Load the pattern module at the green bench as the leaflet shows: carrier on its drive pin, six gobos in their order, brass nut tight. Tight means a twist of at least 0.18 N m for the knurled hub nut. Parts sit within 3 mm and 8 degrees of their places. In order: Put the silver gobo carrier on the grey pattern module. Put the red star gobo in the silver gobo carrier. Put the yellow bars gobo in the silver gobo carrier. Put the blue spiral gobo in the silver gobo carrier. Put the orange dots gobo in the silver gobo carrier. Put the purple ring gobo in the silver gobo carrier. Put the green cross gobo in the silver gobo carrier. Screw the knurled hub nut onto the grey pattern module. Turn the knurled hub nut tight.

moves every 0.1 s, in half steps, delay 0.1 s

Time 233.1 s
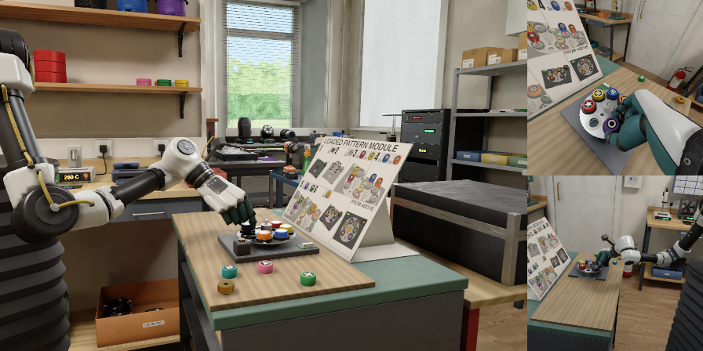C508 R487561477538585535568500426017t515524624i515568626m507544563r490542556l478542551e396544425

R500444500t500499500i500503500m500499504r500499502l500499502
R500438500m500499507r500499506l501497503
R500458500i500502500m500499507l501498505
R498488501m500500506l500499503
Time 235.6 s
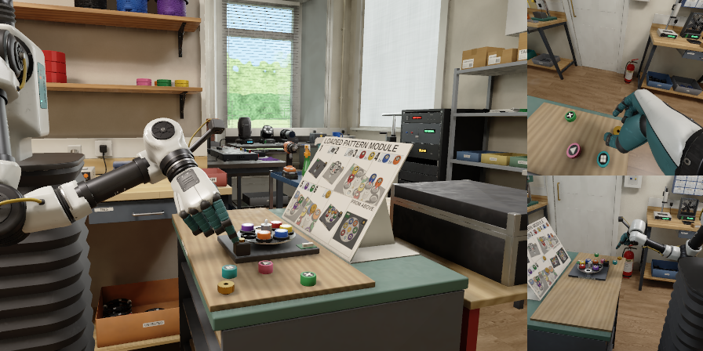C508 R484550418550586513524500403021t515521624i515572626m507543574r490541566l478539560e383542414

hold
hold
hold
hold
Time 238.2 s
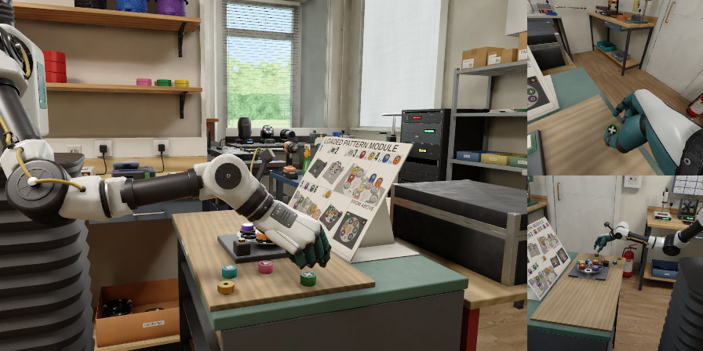C508 R520564423528585544584500446021t515521624i515572626m507543574r490541566l478539560e404531414

R496496501
R496494501
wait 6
R494508502500502500500
R492522501500504500500
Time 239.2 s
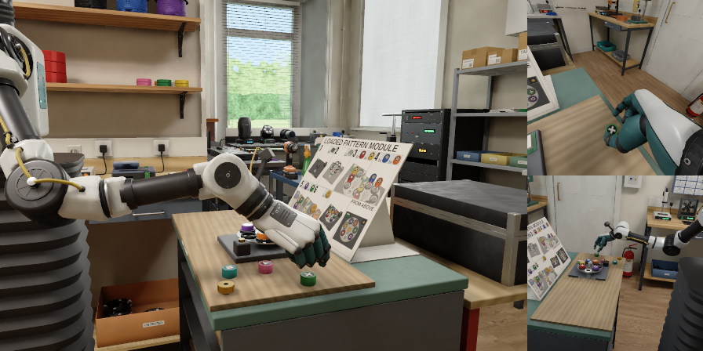C508 R520563423528585544584500446021t515521624i515572626m507543574r490541566l478539560e404531414

R492530501
R496528501t500504500i500494500
R497522503
R499512503t500504500i500494500
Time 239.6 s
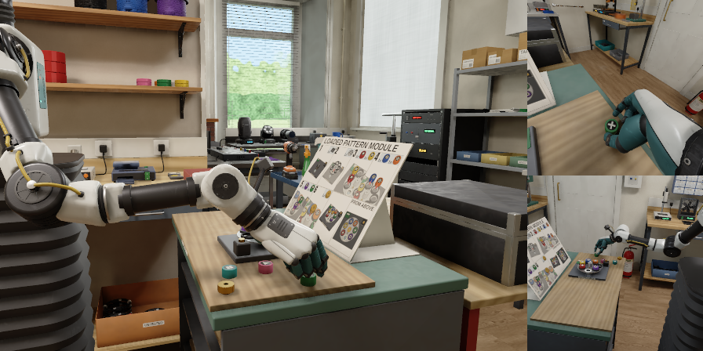C508 R519569423529585544583500445020t515522624i515571626m507543574r490541566l478539560e403533415

R498502501t500504500i500494499
R498498501t500501500i500497499
Rt500505499i500494498m500500499r500500499l500500499
Rt500508498i501491498m500500497r500500497l501500497
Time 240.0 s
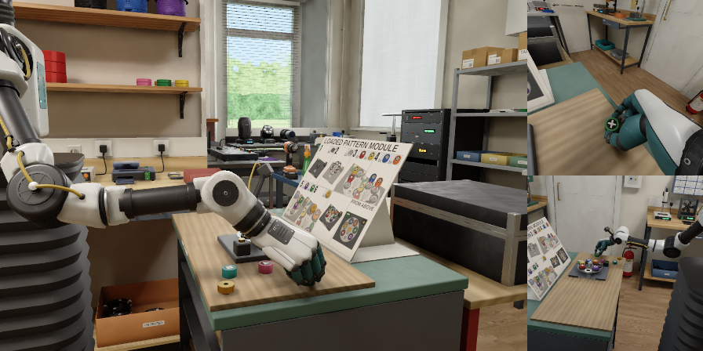C508 R519571423529585544583500445015t515524624i515566626m507543574r490541566l478539560e403533416

hold
Rt500508498m500500497r500500497l501501497
Rm500500497r500500497l501501497
R497488503m500500497
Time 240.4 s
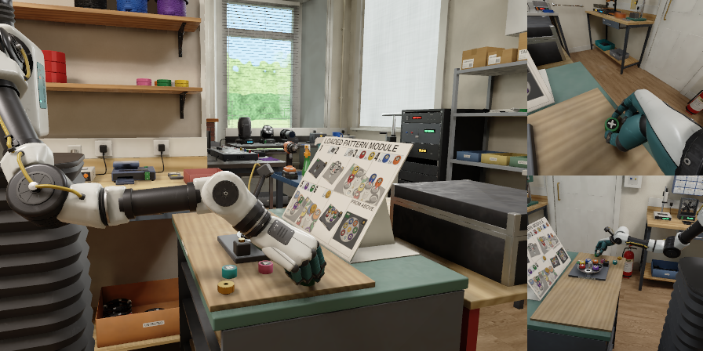C508 R519571423529585544583500445014t515525624i515565625m507543571r490540563l479539557e403533416

R496474506m500500497r500500497l500500498
R487454517500492500500
R475440538500478500500m500500497r500501497l500500498
R463442559500466500500
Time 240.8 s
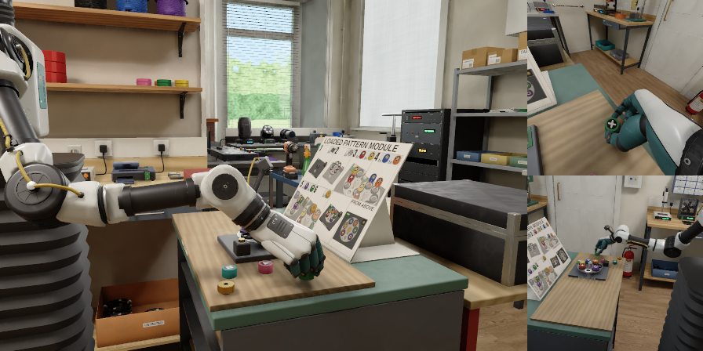C508 R518567424528585544584500446014t515525624i515565625m507543568r490540559l479540554e402533414

R456456568500460500500m500500497r500501498l500501498
R453468573500460500500
R453474573500458500500
R453478573500458500500m500501499r499501499l500501499
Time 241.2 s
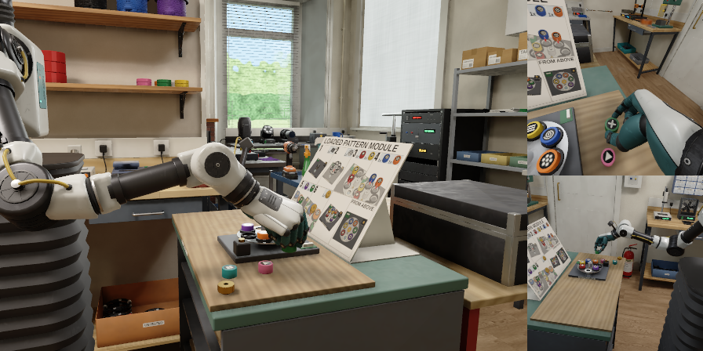C508 R510558436517585549595500468014t515525624i515565625m507543564r490541557l478541552e399532410

R453480573500458500500
R454480575502460499500
R456480574503460501500
R455486572501460502500
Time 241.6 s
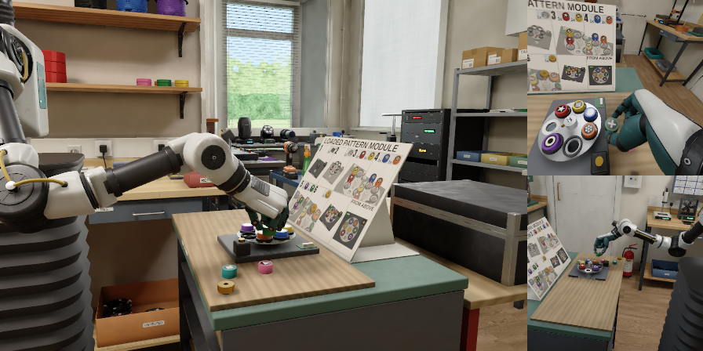C508 R501555451503585552600500495014t515525624i515565625m507544563r490542556l478542551e398533410

R457492572500460500500
R464502561500466500500
R476514540500478500500
R486518522500488500500
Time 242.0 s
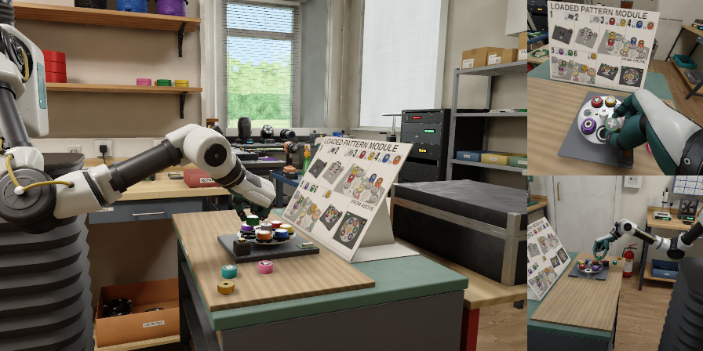C508 R492554464489585551598500522014t515525624i515565625m507544563r490542556l478542551e398535414

R492514509
R497506503
hold
hold
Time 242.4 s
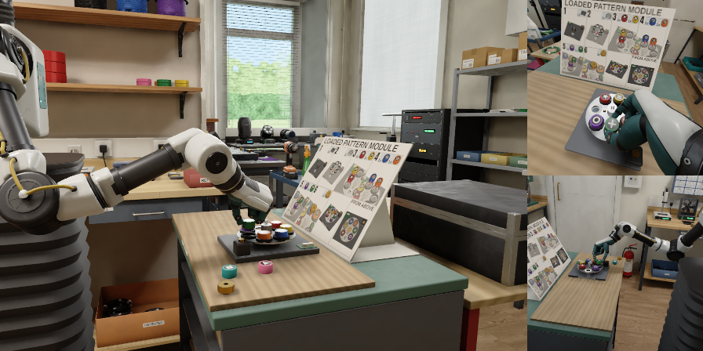C508 R490557467486585550596500527014t515525624i515565625m507544563r490542556l478542551e398537416

hold
R498506501
R500516500
R500520500
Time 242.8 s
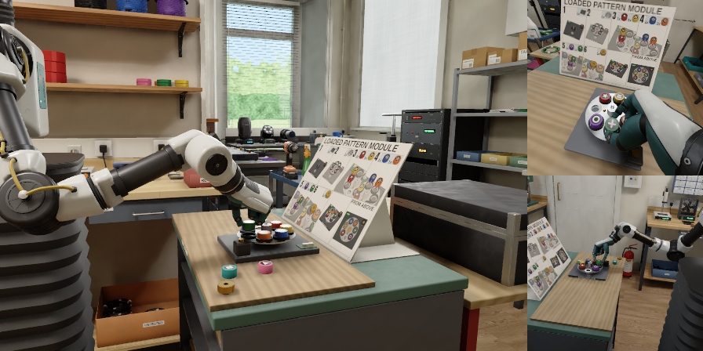C508 R490558467486585550596500527014t515525624i515565625m507544563r490542556l478542551e398537417

R498516501
R498512501
R498508501
hold
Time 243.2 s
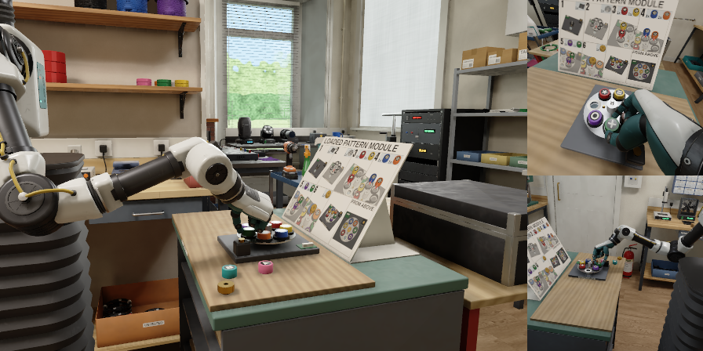C508 R490562467486585550596500527014t515525624i515565625m507544563r490542556l478542551e397538417

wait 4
R499500503
hold
hold
R497498503t501506499i501494499r500501500
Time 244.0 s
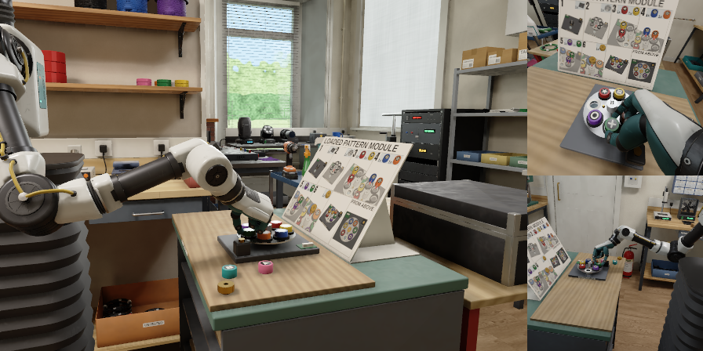C508 R490562467486585550596500527015t515525624i515565625m507544563r490542556l478542551e397538418

R496498501t500502500i500498500
R494490502t500499500i500501500r500499500
R496482499t500497500i500503500r500499500
R497470499500498500500t500496500i500504500
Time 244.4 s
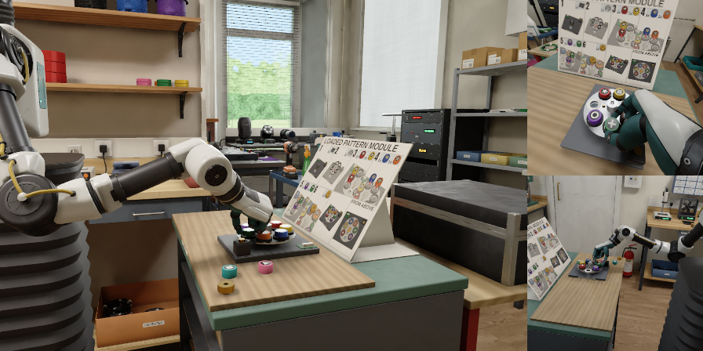C508 R490562467486585550596500527016t515524624i515566626m507544563r490543556l478542551e396538417

R497464491497496499500
R495456474490488497500t500499500i500504500m500499504r500498502l500500503
R493452456486480496500m499500506r500499506l500499503
R495458447485478494500m499500506r500499506l501498506
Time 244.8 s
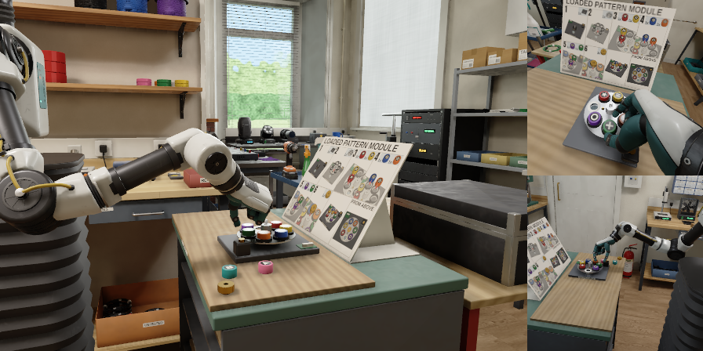C508 R489556464485587548595500530021t515521624i515571626m507544564r490541557l478541551e398535413

R495470453487480494500m500500506l501499503
R493486468490486497500m500500502r500500502
R496496482493492498500m500500502r500500502l500500502
R498500494497496499500m500500502r500500502
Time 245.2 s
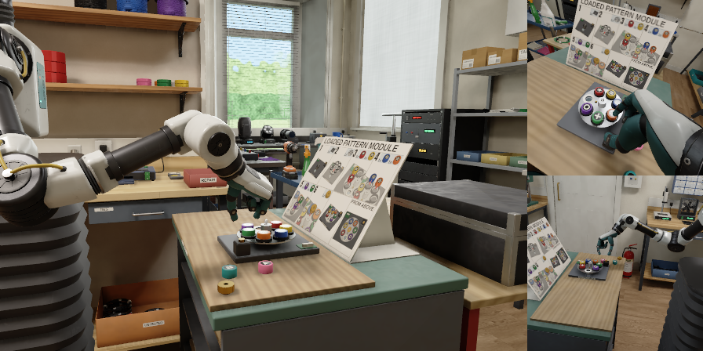C508 R489551454483591537591500542022t515521624i515573626m506544571r490540563l479540556e401528404

Rr500500502
Rm500500502r500500502l500500502
hold
hold
Rt500499500i500501500m500500501
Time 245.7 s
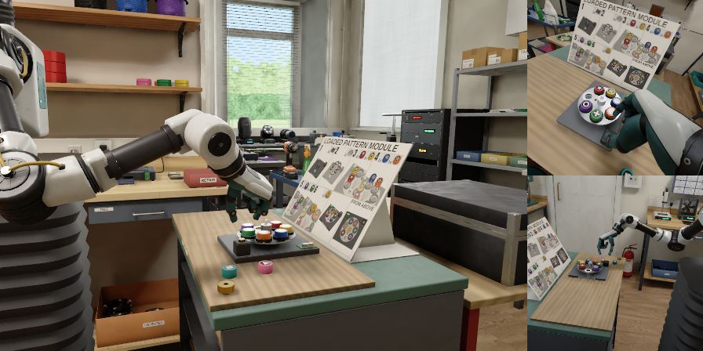C508 R489551453482592536590500544022t515521624i515573626m506543574r490540566l478540559e401527403

Rt500492501i501510501m499501509
Rt500481502i502520501m498514535
Rt501475501i505524500m497544548
Rt501476498i507522497m499558538l501499500
Rt500484497i506513497m502543516
